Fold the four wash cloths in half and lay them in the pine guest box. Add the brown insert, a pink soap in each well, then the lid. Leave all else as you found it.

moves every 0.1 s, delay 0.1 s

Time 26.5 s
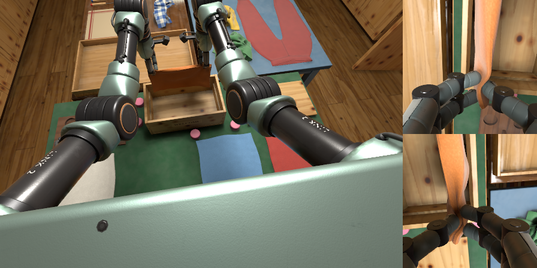C565 R505640391498600509484491598001t500480644i512498645m488499645e532590311 L456639383499600508516509402000t500521644i512504645m488504645e454590298

R501522500501499500500 L500523499502500500500
R501523499 L500523499
R501524499501500500500 L500524499
R501524499502500500500 L499524499501500500500
R501523499 L500523499
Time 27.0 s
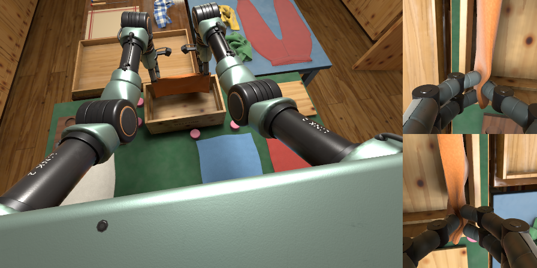C565 R505651392498599510484490598001t500480644i512498645m488499645e533592310 L456651384499599510516510402000t500521644i512504645m488504645e453592297

R501521498m500486492 L500521498501500501500
R501519494500500500500 L500518494500500501500
R501516490498500500500 L501516490498500500500
R502512488 L501512488498500499500
R502507489498500500500 L501507488498500499500
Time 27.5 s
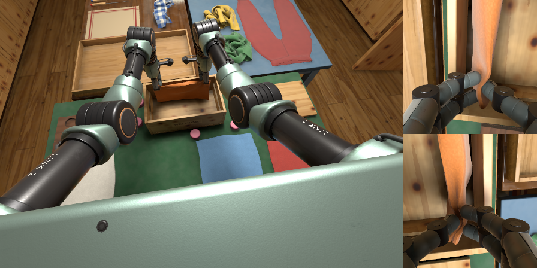C565 R505661390498600509484491598001t500480644i512498645m488499645e533593309 L456661382498600509516509402000t500521644i512504645m488504645e453592297

R502504491 L501504491
R501500496
hold
hold
hold
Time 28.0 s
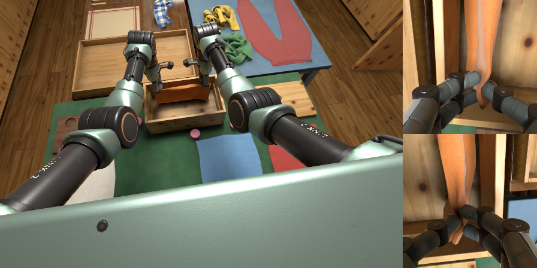C565 R505662387498600508484492598001t500480644i512498645m488499645e533596308 L456662379499600508517508402000t500521644i512504645m488504645e453595295

hold
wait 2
R500497499 L499497499501500500500
R500494501501500500500 L499494500
R500491503503500500500 L499491502502500501500
R500491504503500500500 L499490505503500501500
